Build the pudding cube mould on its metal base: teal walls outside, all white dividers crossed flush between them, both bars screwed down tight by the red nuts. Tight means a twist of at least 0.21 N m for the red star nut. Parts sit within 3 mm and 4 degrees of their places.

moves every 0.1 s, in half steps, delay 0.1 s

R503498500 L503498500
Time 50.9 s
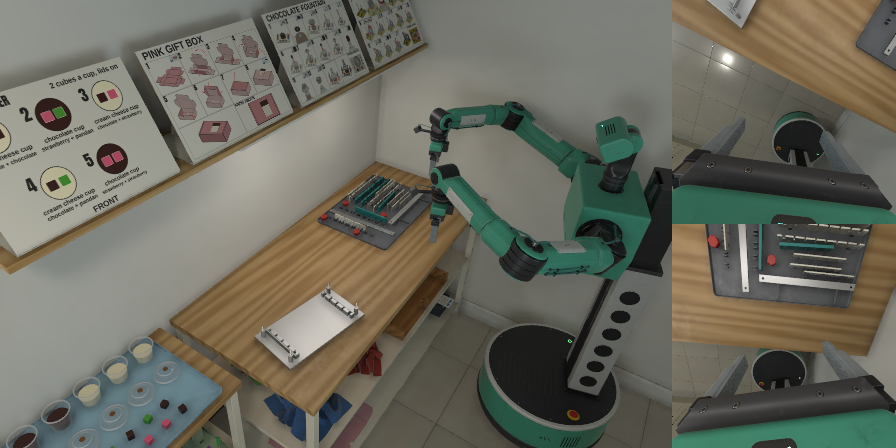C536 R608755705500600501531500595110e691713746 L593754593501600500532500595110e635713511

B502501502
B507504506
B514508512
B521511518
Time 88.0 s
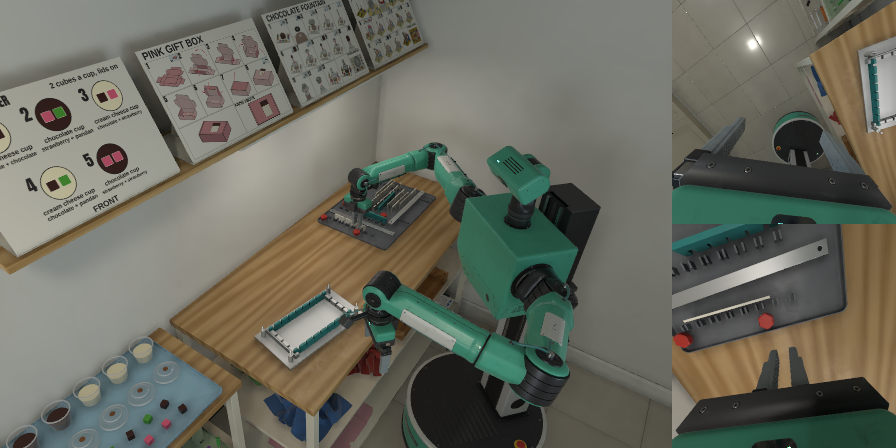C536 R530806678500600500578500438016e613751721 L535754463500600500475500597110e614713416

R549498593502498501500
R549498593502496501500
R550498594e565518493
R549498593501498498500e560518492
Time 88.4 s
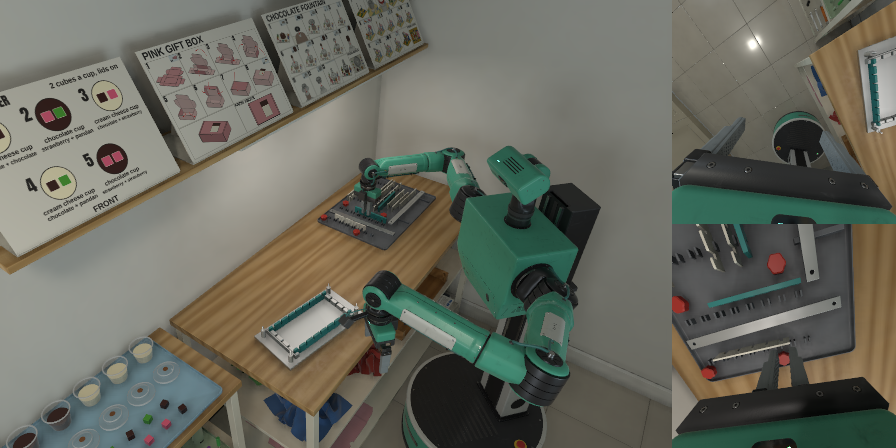C536 R541806698500600500579500439016e632756721 L535754463500600500475500597110e614713416

R549498593e553512491
R550498594502498501500e552506490
R550498591502496501500e544508489
R552498592e536506490
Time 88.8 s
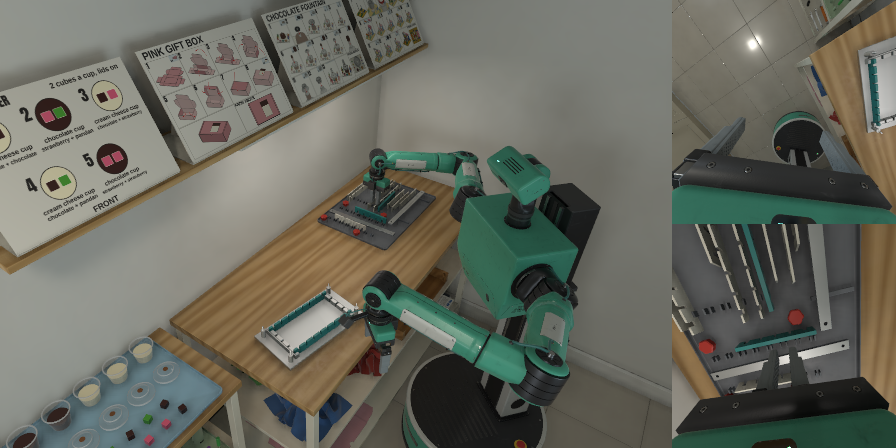C536 R552806720500600500580500440016e645759719 L535754463501600500475500597110e614713416

R550498594e529500492
R550498594501498498500e526500493
R549498593502496501500e519498495
R550500594e517498495
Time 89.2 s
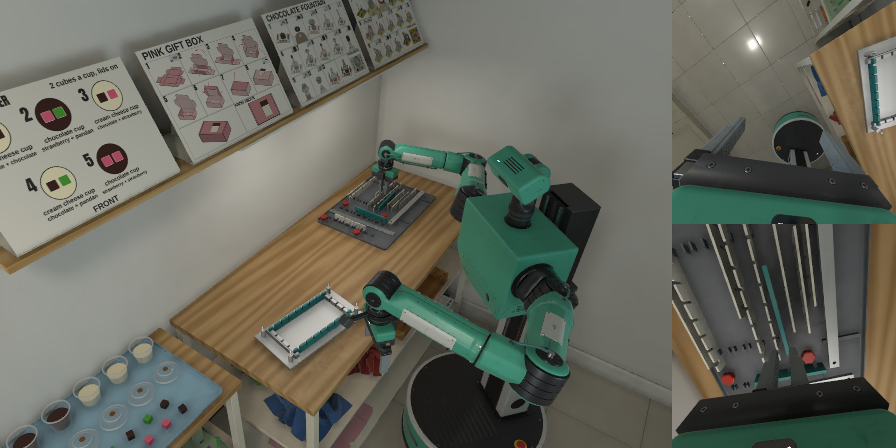C536 R562806740500600500581500442016e652760717 L535754463500600500475500597110e614713416

R550504591503498500500e510496497
R547512586e499496502
R541522576e496498502
R533526562502498501500e493504502
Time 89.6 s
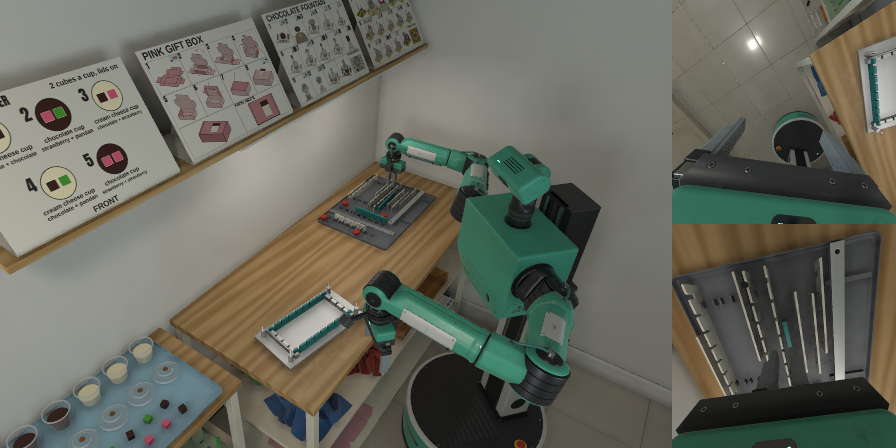C536 R573808761500600500583500443016e655759716 L535754463500600500475500597110e614713416

R524526544
R514520524
R508508509
hold
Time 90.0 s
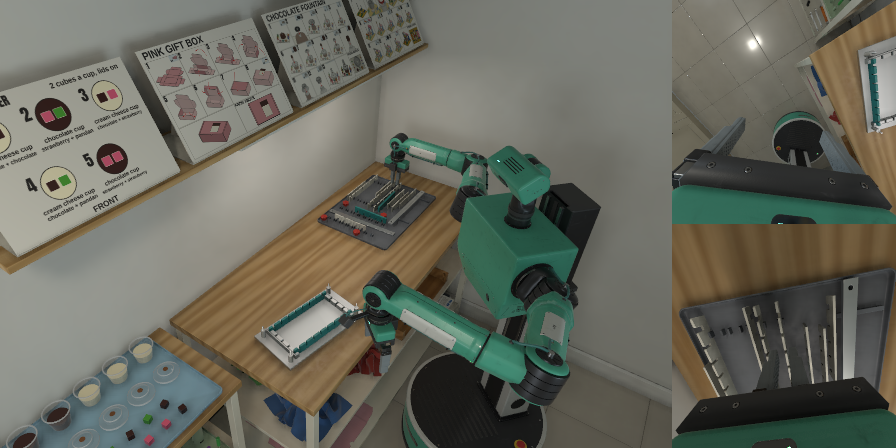C536 R578814771500600500583500444016e654760716 L535754463500600500475500597110e614713416

hold
R501498498
hold
hold
R501498496
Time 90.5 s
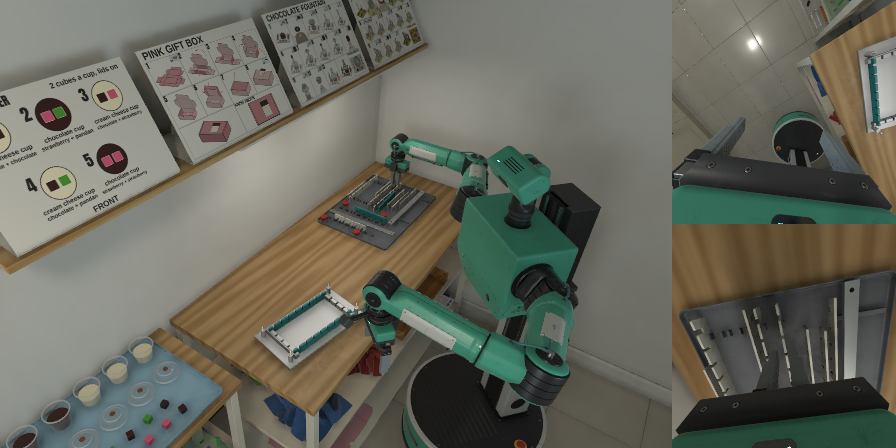C536 R578814772500600501583501444016e654760716 L535754463500600500475500597110e614713416

hold
hold
hold
R503502500
R503506502
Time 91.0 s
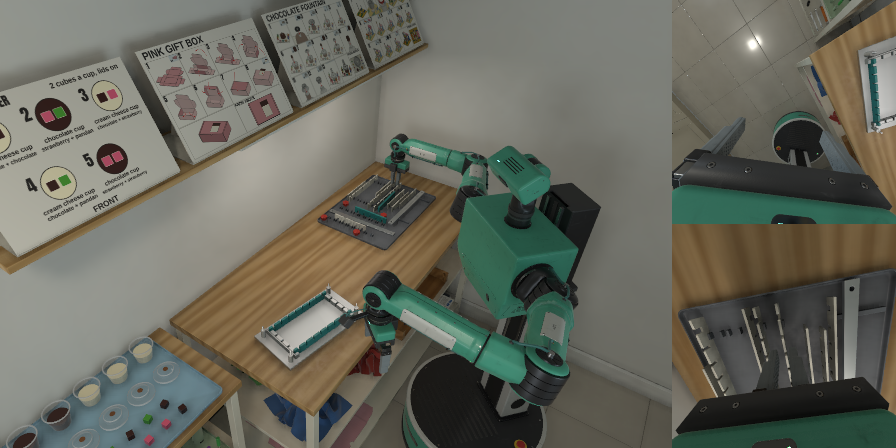C536 R578815771500600501583501444016e654760716 L535754463500600500475500597110e614713416

hold
hold
hold
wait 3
R504520498
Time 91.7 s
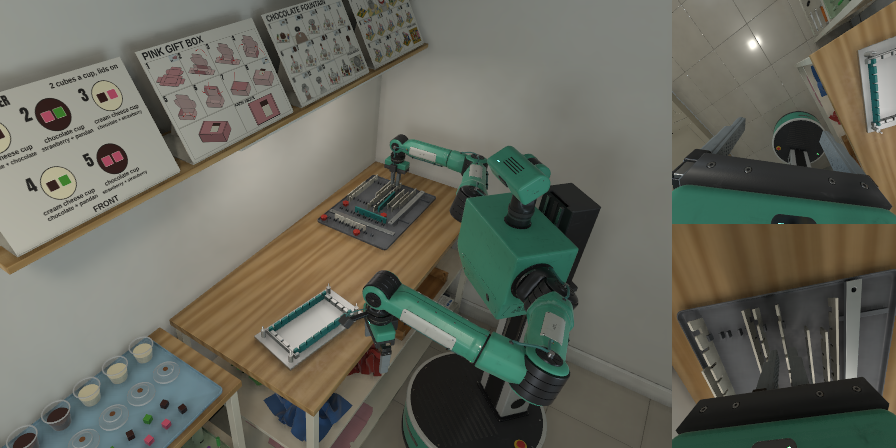C536 R578816772500600501583501444016e654760716 L535754463500600500475500597110e614713416

R505540497501500498500
R504538498e496514499
R501528498
R501516498
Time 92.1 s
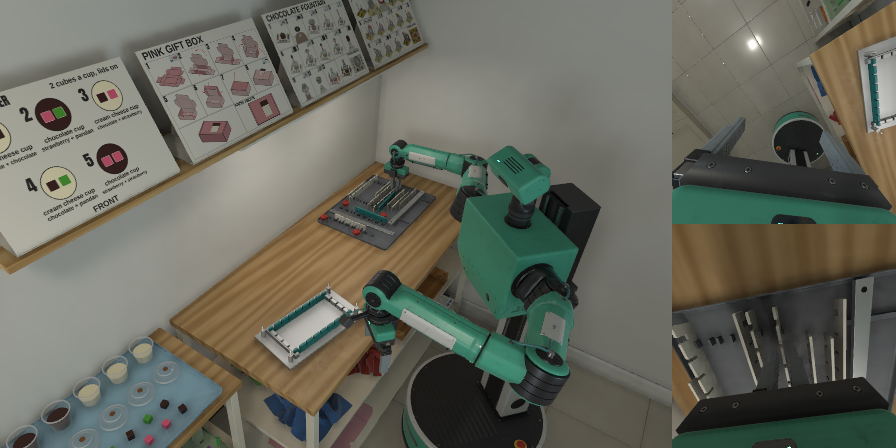C536 R579823771501600501583500444016e654762716 L535754463500600500475500597110e614713416

hold
hold
R503496500500500500485
hold
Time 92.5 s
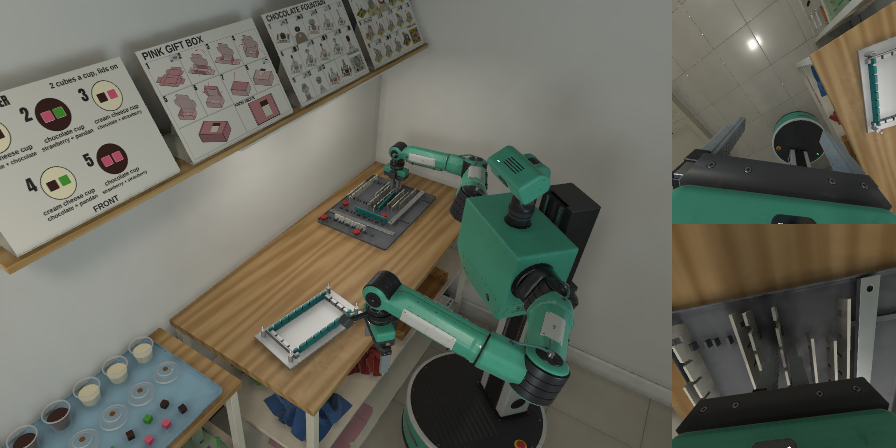C536 R579825771501600501583500444016e653763716 L535754463500600500475500597110e614713416

hold
hold
R501492498
R501470498
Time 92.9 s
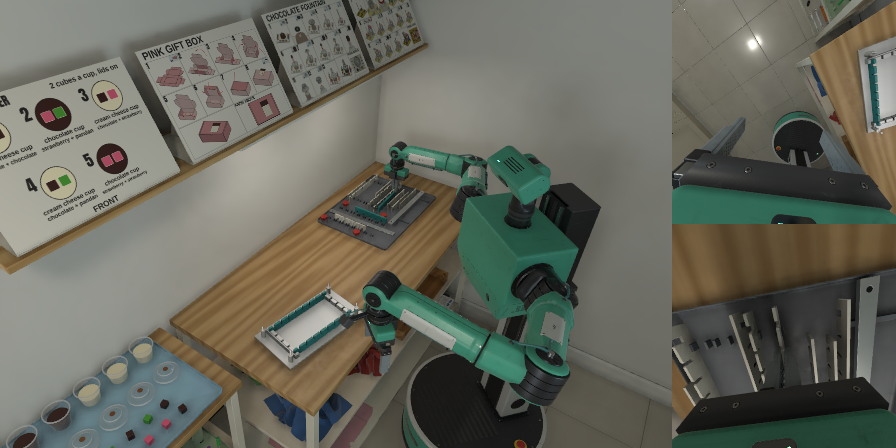C536 R579824771501600501583500444003e653762716 L535754463500600500475500597110e614713416

R501442496
R493424477e508488499
R486422453e508492499
R476440427e512492497
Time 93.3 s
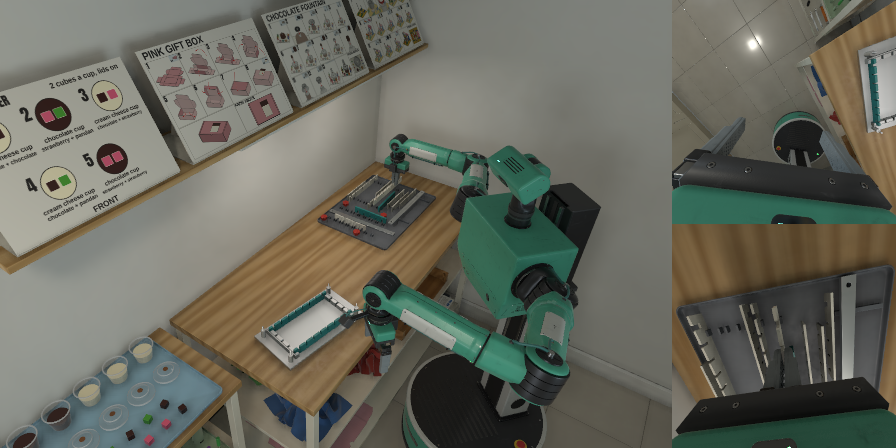C536 R577812768500600502583501444003e655760716 L535754463500600500475500597110e614713416

R469462407497502500500e510496497
R467480400497504500500e508506496
R465492396e501506498
R465498393497502500500e497504500
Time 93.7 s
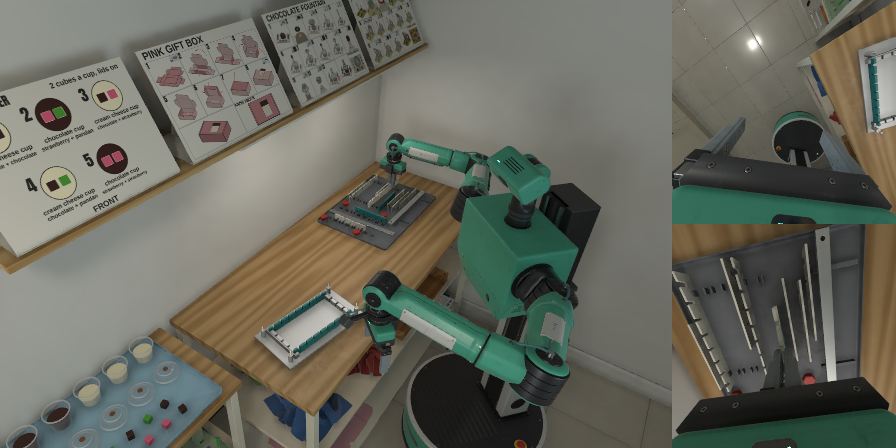C536 R571804748501600502582501443003e657759715 L535754463501600500475500597110e614713416

R465498396497504500500e486502504
R464498395e479502507
R465498393e474504507
R467498394497502500500e470502509
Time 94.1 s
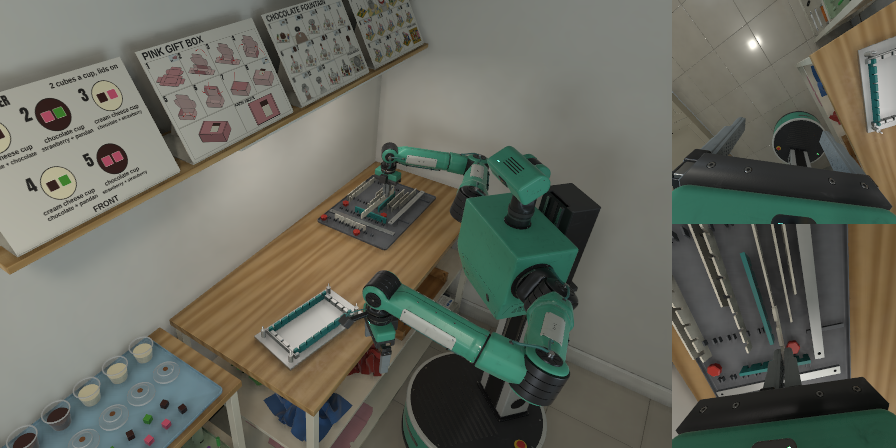C536 R563804725501600502581500441003e655760716 L535754463501600500475500597110e614713416

R467498394497504500500e463498511
R467498394500504500500e452496513
R465498396500502500500e443494514
R465498396497502500500
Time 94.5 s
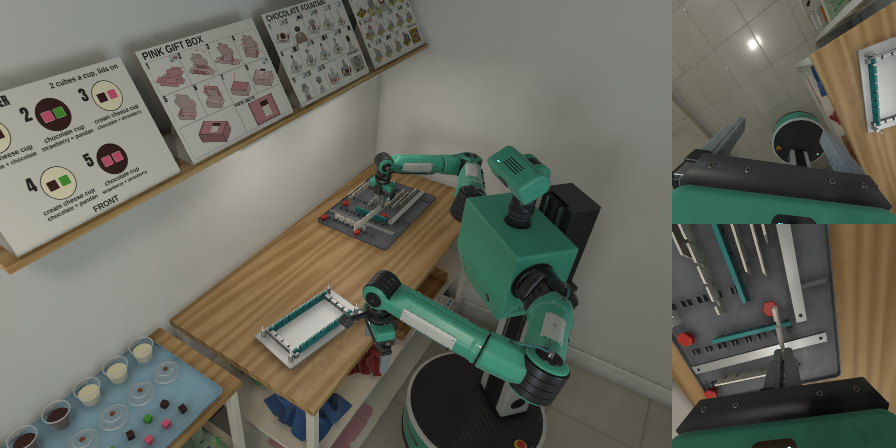C536 R555805702501600502580501439003e648759718 L535754463500600500475500597110e614713416

R466498399497502500500
R465496396500504500500e419480512
R467496394e413480510
R465498396499502502500e405476504
